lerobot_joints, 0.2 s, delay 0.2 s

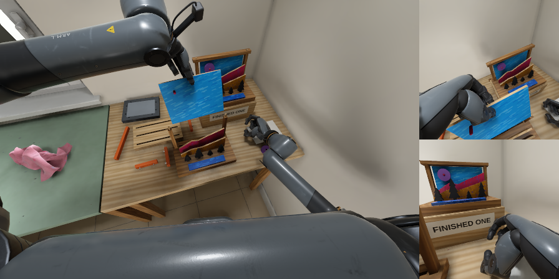R joints -11 37 -24 108 -1 -21 81, 548 -210 47, 40 57 -72, 91 -37 20, 11, tips 18 27 108, 26 65 109, 6 44 75, -13 41 66. L joints 79 61 -62 123 72 -80 101, 541 23 336, -14 -35 -93, -95 -22 23, 0, tips 16 -39 123, 24 -56 125, 6 -55 124, -14 -43 56. Torso joints 637. Base. Head -4 57. Camera 119 -6 638, 54 -4 -84, -8 -100 0
{"right_j1.pos": -10.5, "right_j2.pos": 36.6, "right_j3.pos": -24.1, "right_j4.pos": 107.5, "right_j5.pos": -0.8, "right_j6.pos": -21.4, "right_j7.pos": 80.9, "right_grip.pos": 11, "right_thumb_x.pos": 17.5, "right_thumb_y.pos": 27.1, "right_thumb_z.pos": 107.8, "right_index_x.pos": 25.6, "right_index_y.pos": 65.4, "right_index_z.pos": 109.0, "right_middle_x.pos": 5.6, "right_middle_y.pos": 43.5, "right_middle_z.pos": 74.6, "right_ring_x.pos": -13.2, "right_ring_y.pos": 40.7, "right_ring_z.pos": 66.2, "left_j1.pos": 78.9, "left_j2.pos": 60.6, "left_j3.pos": -62.4, "left_j4.pos": 122.9, "left_j5.pos": 72.2, "left_j6.pos": -80.4, "left_j7.pos": 100.9, "left_grip.pos": 0, "left_thumb_x.pos": 16.3, "left_thumb_y.pos": -38.5, "left_thumb_z.pos": 123.4, "left_index_x.pos": 24.3, "left_index_y.pos": -55.5, "left_index_z.pos": 124.6, "left_middle_x.pos": 5.6, "left_middle_y.pos": -55.5, "left_middle_z.pos": 124.5, "left_ring_x.pos": -13.6, "left_ring_y.pos": -43.2, "left_ring_z.pos": 56.0, "t1.pos": 637.1, "forward.pos": 0.0, "left.pos": 0.0, "turn_left.pos": 0.0, "pan.pos": -4.3, "tilt.pos": 57.5}

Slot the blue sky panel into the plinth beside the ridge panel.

{"right_j1.pos": -10.5, "right_j2.pos": 36.9, "right_j3.pos": -24.1, "right_j4.pos": 108.0, "right_j5.pos": -0.6, "right_j6.pos": -21.7, "right_j7.pos": 81.0, "right_grip.pos": 11, "right_thumb_x.pos": 17.5, "right_thumb_y.pos": 27.0, "right_thumb_z.pos": 107.8, "right_index_x.pos": 25.3, "right_index_y.pos": 65.4, "right_index_z.pos": 109.0, "right_middle_x.pos": 5.6, "right_middle_y.pos": 43.7, "right_middle_z.pos": 74.3, "right_ring_x.pos": -13.3, "right_ring_y.pos": 40.6, "right_ring_z.pos": 66.3, "left_j1.pos": 76.8, "left_j2.pos": 60.7, "left_j3.pos": -66.4, "left_j4.pos": 123.2, "left_j5.pos": 68.7, "left_j6.pos": -76.0, "left_j7.pos": 101.5, "left_grip.pos": 0, "left_thumb_x.pos": 19.5, "left_thumb_y.pos": -59.4, "left_thumb_z.pos": 115.0, "left_index_x.pos": 23.3, "left_index_y.pos": -44.8, "left_index_z.pos": 119.8, "left_middle_x.pos": 5.6, "left_middle_y.pos": -45.8, "left_middle_z.pos": 119.7, "left_ring_x.pos": -13.4, "left_ring_y.pos": -43.3, "left_ring_z.pos": 56.0, "t1.pos": 634.3, "forward.pos": 0.0, "left.pos": 0.0, "turn_left.pos": 0.0, "pan.pos": -4.3, "tilt.pos": 57.5}
